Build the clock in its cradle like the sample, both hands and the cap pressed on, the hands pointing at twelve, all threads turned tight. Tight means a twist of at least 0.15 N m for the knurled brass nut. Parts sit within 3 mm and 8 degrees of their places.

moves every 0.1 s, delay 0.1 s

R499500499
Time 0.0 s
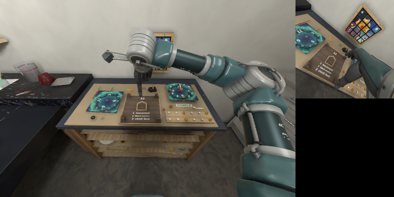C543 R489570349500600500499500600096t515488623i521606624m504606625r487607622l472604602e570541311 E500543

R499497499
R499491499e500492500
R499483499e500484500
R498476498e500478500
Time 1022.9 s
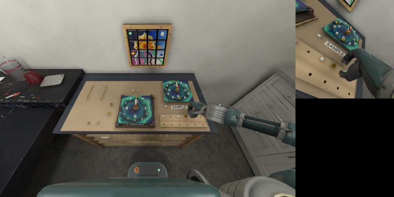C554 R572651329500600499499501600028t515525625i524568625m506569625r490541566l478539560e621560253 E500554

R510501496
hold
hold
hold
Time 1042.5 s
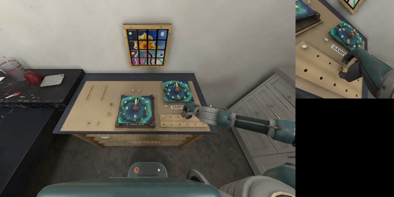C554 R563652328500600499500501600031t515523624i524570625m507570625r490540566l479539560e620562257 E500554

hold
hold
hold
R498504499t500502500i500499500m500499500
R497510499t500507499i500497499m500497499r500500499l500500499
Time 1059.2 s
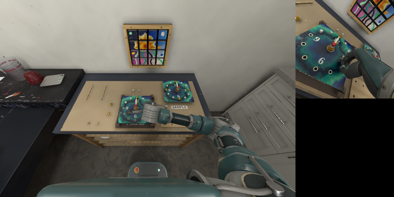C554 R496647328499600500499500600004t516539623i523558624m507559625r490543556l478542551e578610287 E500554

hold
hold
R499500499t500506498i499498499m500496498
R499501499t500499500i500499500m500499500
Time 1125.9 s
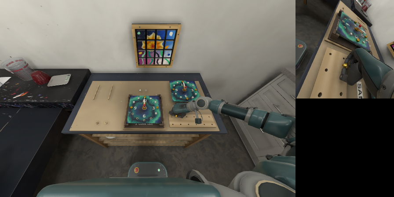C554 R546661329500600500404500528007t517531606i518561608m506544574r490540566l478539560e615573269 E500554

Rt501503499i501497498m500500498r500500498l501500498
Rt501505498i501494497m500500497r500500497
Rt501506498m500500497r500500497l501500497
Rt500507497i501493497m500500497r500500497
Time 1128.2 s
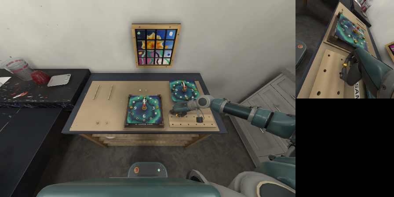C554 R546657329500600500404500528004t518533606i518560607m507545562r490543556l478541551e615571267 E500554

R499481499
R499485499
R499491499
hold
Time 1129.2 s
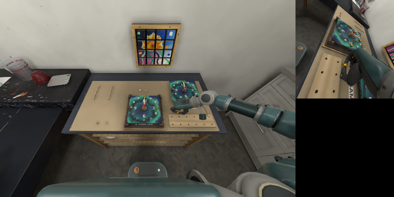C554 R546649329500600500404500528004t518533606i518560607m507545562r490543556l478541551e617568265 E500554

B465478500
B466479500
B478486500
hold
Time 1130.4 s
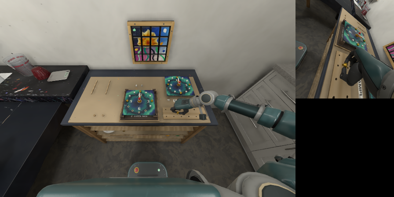C554 R546649329500600500404500528004t518533606i518560607m507545562r490543556l478541551e616568266 E500554

R497498500504502498500
R496497502508503496500
R494496503511504495500
R492496504513505494500
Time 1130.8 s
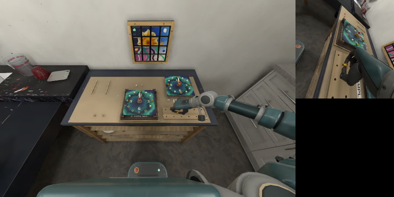C554 R545648330504600507405501531004t518533606i518560607m507545562r490543556l478541551e617567265 E500554

R491495504514506493500
R490495505516506493500
R490496505516506493500
R490496506517506493500
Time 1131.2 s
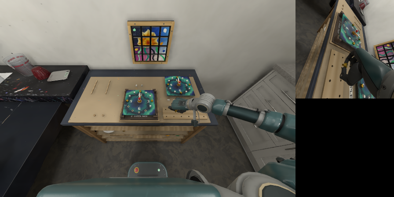C554 R543647333514595527408503539004t518533606i518560607m507545562r490543556l478541551e617569264 E500554

R491496507517506492500
R491495507517506492500
R492496505517507492500
R492498503517506492500
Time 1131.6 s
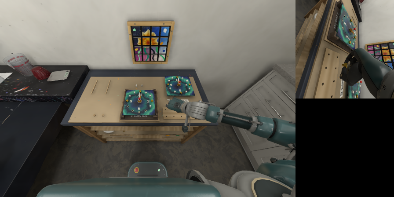C554 R540645336525586544412502547004t518533606i518560607m507545562r490543556l478541551e616574264 E500554

R494503494517502492500
R496507486516498491500
R499510480515497491500
R499511480514496492500
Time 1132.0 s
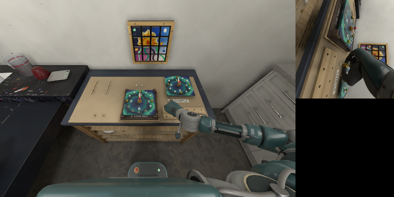C554 R538646334536569563413500550004t518533606i518560607m507545562r490543556l478541551e614583262 E500554

R498513483511497493500e498510494
R498515489507498495500e497509497
R499515495504499497500
R500514498
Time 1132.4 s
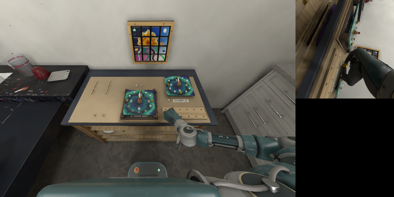C554 R538650329539557572412501547004t518533606i518560607m507545562r490543556l478541551e613587261 E500554

R500508499
R499503499
hold
hold
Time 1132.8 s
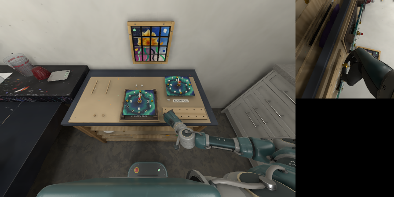C554 R538654329539556573411501547004t518533606i518560607m507545562r490543556l478541551e612589260 E500554

hold
R499500499
R499502499
R499504499
R499504500
R499504500
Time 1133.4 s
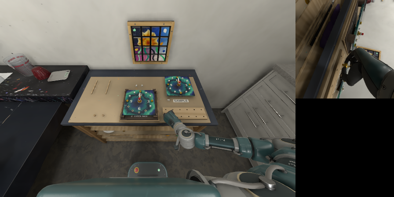C554 R538655329539556573412501547004t518533606i518560607m507545562r490543556l478541551e612590260 E500554

R499503499
R499503499
R499503499
hold
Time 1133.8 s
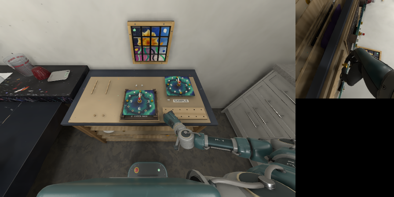C554 R538657329539556573411501547004t518533606i518560607m507545562r490543556l478541551e611591260 E500554

R499501499
R499501499
R499502499
hold
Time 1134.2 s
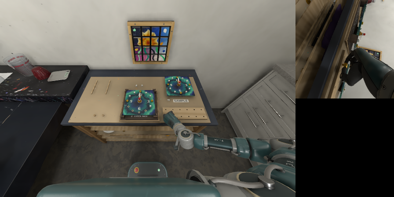C554 R538658329539556573411501547004t518533606i518560607m507545562r490543556l478541551e611591260 E500554

R499501499
R499501499
R499502499
R499499499
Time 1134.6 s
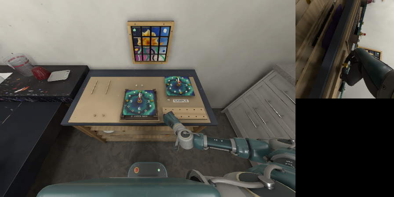C554 R538659329539556573411501547004t518533606i518560607m507545562r490543556l478541551e611592260 E500554

hold
hold
hold
hold
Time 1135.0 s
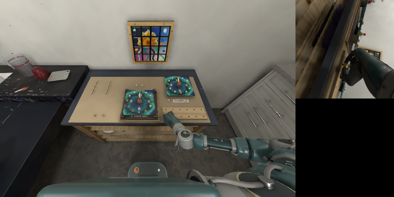C554 R538658329539556573411501547004t518533606i518560607m507545562r490543556l478541551e611591260 E500554

hold
Rt500504498i501494498
Rt500501500i500498500
Rt500499500i500501500
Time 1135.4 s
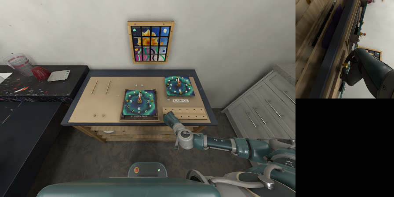C554 R538658329539556573411501547004t518533606i518560608m507545562r490543556l478541551e611591260 E500554

Rt500498500i500501499
Rt500498499i500501499
Rt500497500i500502500
Rt499494500i499507500m500499502r500499502l500500502
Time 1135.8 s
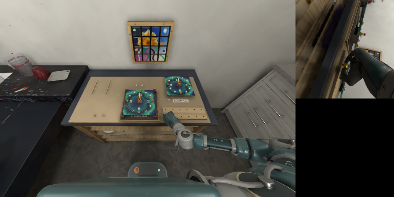C554 R538658329539556573411501547008t518531606i518562608m507545562r490543556l478541551e611591260 E500554

Rt499493502i499508500m500499506r500500504
Rt499495501r500499503l501498505
Rt500498500m500500506r500498506l500499503
Rm500500506l500500503
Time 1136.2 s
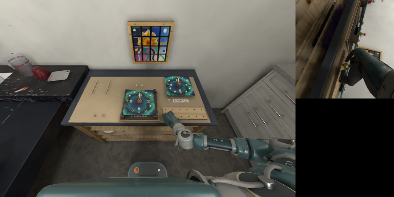C554 R538658329539556573411501547019t517523607i517570608m507544568r490542560l478540555e611591260 E500554

Rr500499505l501499503
Rm500500503r500500502l501499503
Rr500500502
Rl500500501
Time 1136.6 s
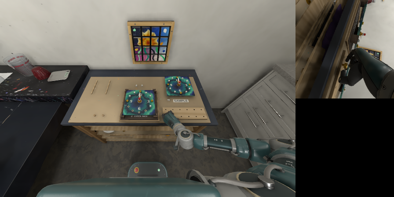C554 R538658329539556573411501547019t517523606i517571608m507544573r490540565l479539558e611591260 E500554

hold
hold
R499499500
R499497500
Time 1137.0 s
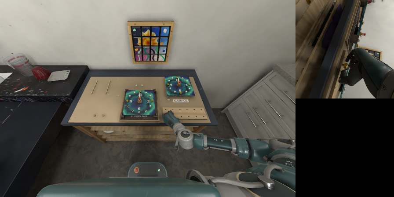C554 R538658329539556573411501547019t517523606i517571608m507544574r490540566l478539559e611591260 E500554

R499495499
R499492499
R499489499
R499486499
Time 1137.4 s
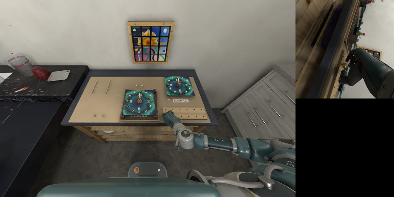C554 R538656329539556573412501547019t517523606i517571608m507544574r490540566l478539559e612590260 E500554

R499485499
R500486500
R499488500
R499491499
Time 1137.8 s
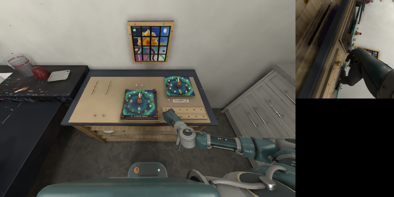C554 R538651329539556573411501547019t517523606i517571608m507544574r490540566l478539559e613588260 E500554

hold
hold
hold
R499495502498504501500
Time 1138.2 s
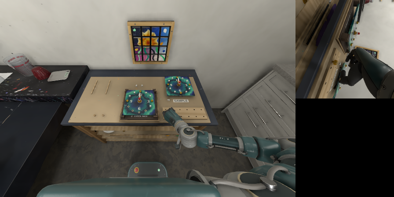C554 R538649329539556573412501547019t517523606i517571608m507544574r490540566l478539559e613587259 E500554

R498490504497508503500
R497485507496511504500
R497484508494513505500
R498482509493515506500
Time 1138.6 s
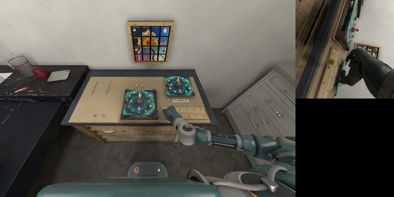C554 R538646330544560567416500555019t517523606i517571608m507544574r490540566l478539559e612588262 E500554

R498482509493516506500
R498484506493515507500
R498488502492514509500
R499493499492512512500
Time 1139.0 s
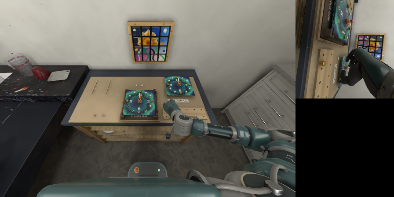C554 R538640333550571550430499571019t517523606i517571608m507544574r490540566l478539559e609590268 E500554

R499498496492510514500e503492500
R499500495492510515500
R499499495492510515500
R499500494492510515500
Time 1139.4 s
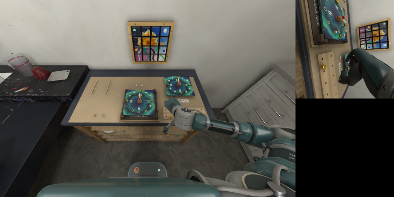C554 R538639332540586531444496583019t517523606i517571608m507544574r490540566l478539559e610587268 E500554

R500500494492509514500
R500500494492509514500
R501500495493509514500
R500501495493509514500
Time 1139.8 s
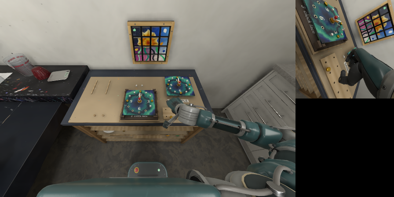C554 R537639329525595516456496590019t517523606i517571608m507544574r490540566l478539559e612584265 E500554

R500501494492509514500
R500501495493508513500
R500501496494507511500
R500500497495506508500
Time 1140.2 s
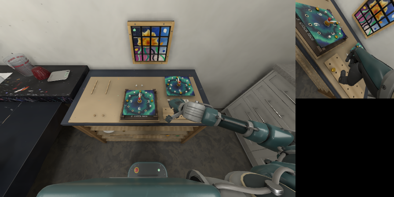C554 R537640327507600504468498595019t517523606i517571608m507544574r490540566l478539559e615582262 E500554

R499500497497504506500
R499500498498502503500
R499500498
R499499499500500500500
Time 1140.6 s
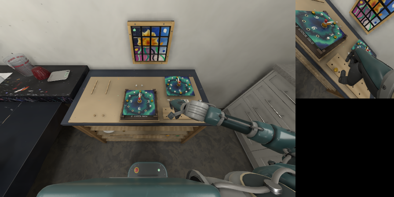C554 R537640326500600499473501596019t517523606i517571608m507544574r490540566l478539559e615581261 E500554

hold
hold
Rt500498504i500503506m499500504
Rt500489514i501514515m499505523
Rt502476517i503526516m498528544
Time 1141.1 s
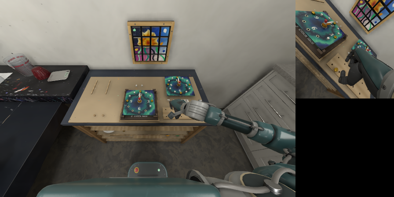C554 R537640326500600500473500596021t517522609i517574612m506543577r490540566l478539559e615581261 E500554

Rt498470511i504526509m498552543
Rt498477502i506518501m501554524
Rt497489499m503532505
Rt499496499m502515500
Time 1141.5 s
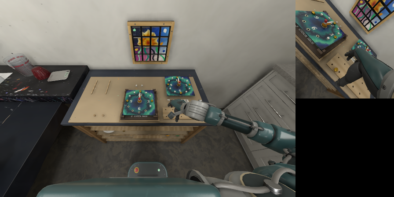C554 R537640326500600500473500596095t516490624i522604625m505597626r490540566l478539559e615581261 E500554

Rm501506500
hold
Rt500502501i500497501m500497500
R499501499500502500500t500508501i500492501m500491500
R499503499500503500500t500511501i500489501m500489500
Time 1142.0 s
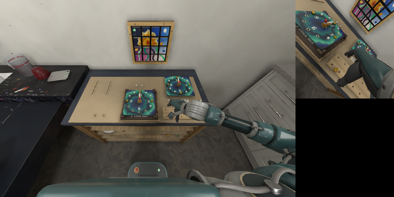C554 R537640326500600500473500596096t515489623i523603625m506604625r490540566l478539559e615581261 E500554

R499505499500503500500t500513501i500489500m500489500
R499505499500504500500i500490500m500488500
R499505499500505500500i500490500m500488500
R499506499500505500500t500503499i500490500m500488500
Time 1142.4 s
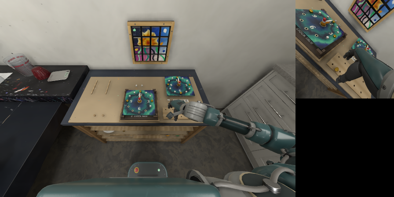C554 R537642326500600500478500597071t515503626i523590626m506590626r490540566l478539559e615582261 E500554

R499506499500505500500t500508500i500490500m500488500
R499507499500505500500t500509500i500489500m500488500
R499507500501505500500t500508500i500493500m500494500
R499507499500505499500t500508499i500494499m500495499
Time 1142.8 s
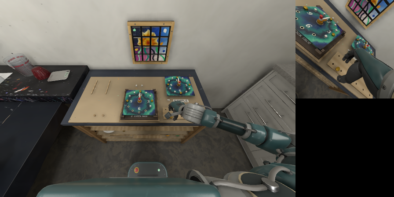C554 R537645326499600500486500599047t515512625i523575626m506573626r490540566l478539559e613586261 E500554

R499506499500505499500t500510500i500496500m500498500
R499505499500505500500t500500499i500498500m500498500
R499505499500504500500t500504499i500496499m500497499r500500499l500500499
R499505499500504500500t500504500i500499500m500499500r500500499l501500500
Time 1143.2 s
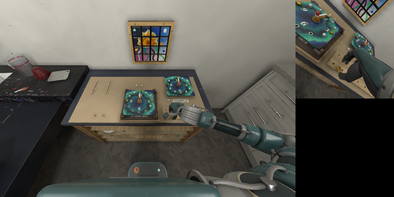C554 R537648326500600500493500600037t515518624i523570626m506570625r490540566l478539559e612588262 E500554

R499504499500504500500t500505500i500498500m500499500
R499504499500503500500t500501500i500501500m500501500r500500501l500500501
R499503499500503500500t500501500m500501500
R499503499
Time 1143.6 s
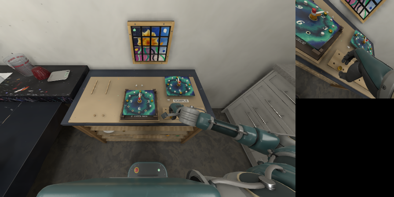C554 R537649326500600500497500600031t515523624i523568625m506569625r490540566l479539559e611590262 E500554

hold
hold
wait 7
R499506499501501499500t500501500i500501500
R499511499t500505499i500499500m500498500r500500499l501500499e498503501
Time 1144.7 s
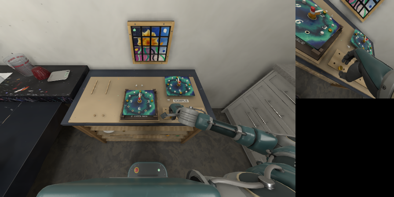C554 R537650326500600500499500600031t515523624i523569625m506570625r490540566l478539560e611591262 E500554

R498513498t500502500l501500500e499503500
R499509499t500502500i501500500m500499500e499501500
R499506499t500506499i500497500m500497499r500500498l500500499
R499502499t500499500i500501500m501500500r500500501l499500500
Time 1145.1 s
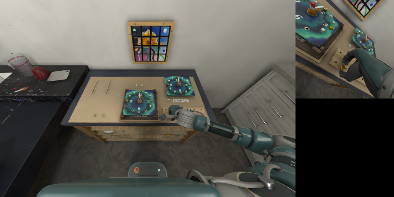C554 R537655326500600500500500600027t515527624i524569625m506568625r490540566l479539559e610592262 E500554

Rt500504500i500498500m500498500r500501500l500500499
Rt499498501m500500501r500500501l500500501
Rt500502500m500499500l501500500
Rt500498500m500501500l500500501
Rt500498500
hold
Rt500502500i500498500m500498500
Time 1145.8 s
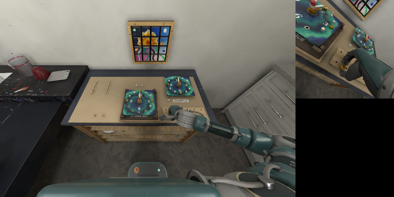C554 R537655326500600500500500600024t515527624i524567625m506567625r490540566l478539560e610592262 E500554

Rt500504500i500496500m500495500
Rt500504500
Rt500504500i500496500m500495500
Rt500504500i500496500m500495500
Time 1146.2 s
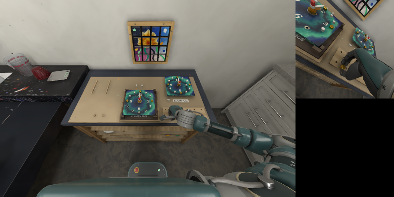C554 R537655326500600500500500600016t515531624i524563625m506562625r490540566l478539560e610592262 E500554

Rt500504500i500496500m500495500
Rt500499500i500496500m500501500
Rt500502499i499500500m500499499
Rt500509497i499498499m500496498r500500499l501500499
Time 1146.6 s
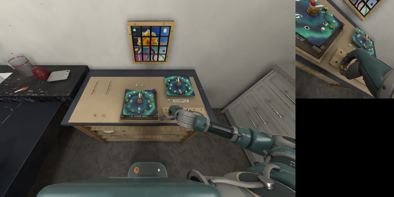C554 R537655326500600500500500600013t515531625i524559626m506560626r490540566l478539560e610592262 E500554

Rt501514496i499496498m499493497r500500497l501500497
Ri499495498
Rt501511497r500500497l501500497
R499499499r500500497
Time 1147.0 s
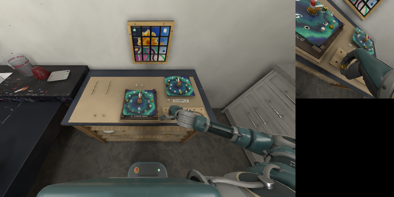C554 R537655326500600500500500600010t516534624i523560625m506560625r490540563l479539557e610592262 E500554

R499497499t500510497r500500497l501500498
R499494499r500500497l500500498
R499490499
R498488499r500501497l500500498
